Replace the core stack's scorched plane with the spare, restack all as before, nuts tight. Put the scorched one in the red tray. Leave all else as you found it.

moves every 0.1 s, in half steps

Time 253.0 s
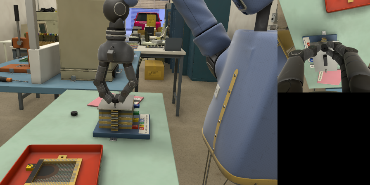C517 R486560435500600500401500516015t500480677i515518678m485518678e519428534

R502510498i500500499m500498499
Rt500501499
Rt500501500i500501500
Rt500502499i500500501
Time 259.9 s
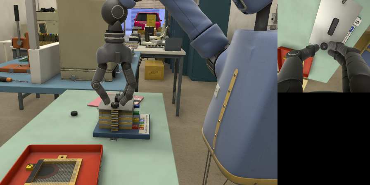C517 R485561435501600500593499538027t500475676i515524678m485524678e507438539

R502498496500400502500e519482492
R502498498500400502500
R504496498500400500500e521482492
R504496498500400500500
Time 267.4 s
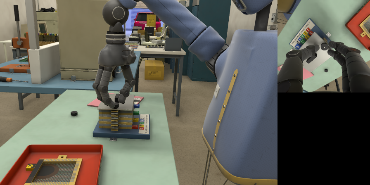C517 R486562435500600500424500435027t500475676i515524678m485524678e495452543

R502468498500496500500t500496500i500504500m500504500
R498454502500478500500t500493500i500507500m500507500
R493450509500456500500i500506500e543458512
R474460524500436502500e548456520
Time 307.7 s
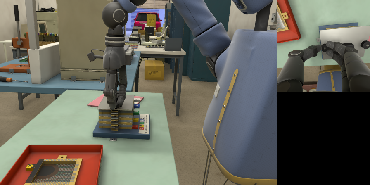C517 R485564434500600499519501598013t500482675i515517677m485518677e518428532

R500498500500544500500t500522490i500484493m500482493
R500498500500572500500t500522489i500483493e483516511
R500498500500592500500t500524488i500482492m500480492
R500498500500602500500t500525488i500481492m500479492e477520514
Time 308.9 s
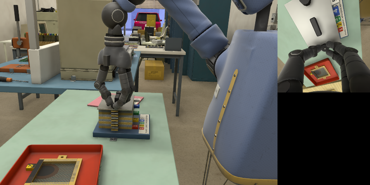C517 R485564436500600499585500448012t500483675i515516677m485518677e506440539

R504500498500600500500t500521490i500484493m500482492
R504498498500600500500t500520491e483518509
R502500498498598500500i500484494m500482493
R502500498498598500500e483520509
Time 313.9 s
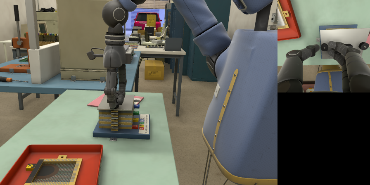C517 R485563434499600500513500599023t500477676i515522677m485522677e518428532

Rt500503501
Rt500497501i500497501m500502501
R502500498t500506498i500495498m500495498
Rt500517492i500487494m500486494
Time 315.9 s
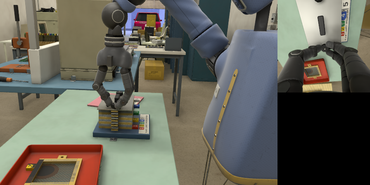C517 R485564435500600500598500478011t500483675i515515676m485518677e508437538

R502498496500504500500
R502498496500522500500
R502498496498544500500e493510507
R502498496498568500500
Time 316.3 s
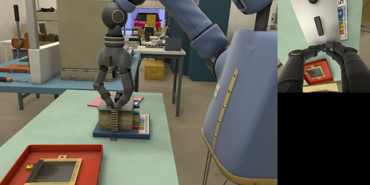C517 R485564436500600500593500463011t500483675i515514676m485518677e507438538

R502498496498582500500
R502498496500576500500i500488495m500479492e483518508
R499500494500556500500t500520491i500491496m500477491
R497498490500530500500t500520491i500493497m500474490
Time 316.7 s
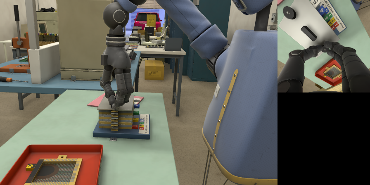C517 R486564436499600500565500424009t500484674i515508675m485522678e505441540

Ri500491496m500478492
R495500492t500519491i500494497
Rt500518492i500495498m500479493
Rt500513495i500497499m500485496
Rt500504499i500499500m500496499
Rt500499500i500501500m500501500
R495498492t500498500i500503500m500502500
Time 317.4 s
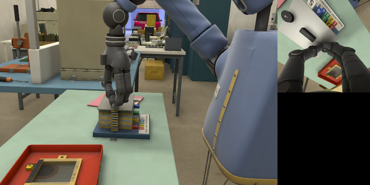C517 R486564436500600500561500421010t500482675i515506673m485523679e504441540

Rt500497499i500504500m500503499
Rt500497500i500505501
Ri500505501m500502500
Rt500499500i500506502m500501500
Ri500507502m500499500
R497492490t500501500
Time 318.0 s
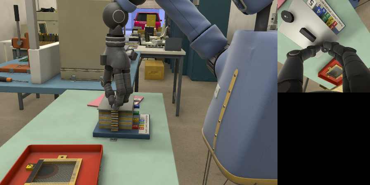C517 R486564436500600500561500421015t500479675i515507672m485526678e504441540

R499486488i500508503
R499488490i500508503m500499500
R497492492
hold
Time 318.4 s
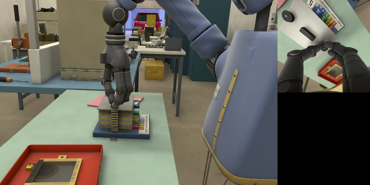C517 R486563436500600500561500421016t500480675i515512674m485524678e505441540

hold
R497494494
R499482494498500500500e509492507
R499468494t500496500i500511502m500503500e517488511
R502454496t500486501i500521502m500511500e523484512
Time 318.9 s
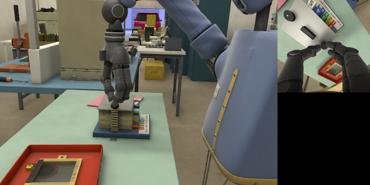C517 R485560435500600499560499420019t500479675i515517675m485525678e507439540

R502446500t500485501i500517502e525482512
R502440500t500489501i500511501e527478510
R502442498e527478508
R502442498t500498501i500502501e529480506
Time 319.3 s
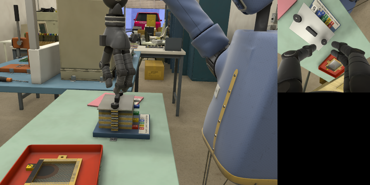C517 R485548435500600499561499420047t500465676i515534677m485535678e512434542

R502440498i500502501e528480504
R504442498t500499500e528480504
R504444498e528478502
R504454498
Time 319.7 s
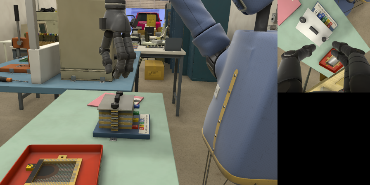C517 R485537436500600499561499421050t500463676i515535678m485535678e519430543

R502466498
R502484498
hold
hold
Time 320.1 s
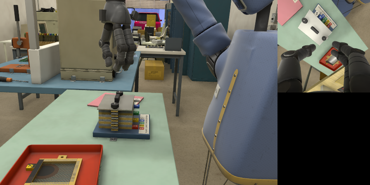C517 R485532436500600499561500421050t500463676i515535678m485535678e521428542

hold
hold
hold
hold
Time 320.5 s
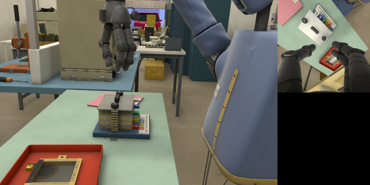C517 R485532436500600499561500421050t500463676i515535678m485535678e521428542

hold
hold
hold
hold
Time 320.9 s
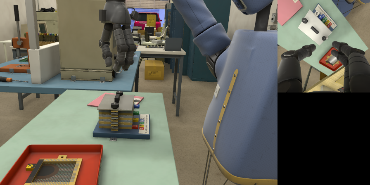C517 R485532436500600499561500421050t500463676i515535678m485535678e521428542

done
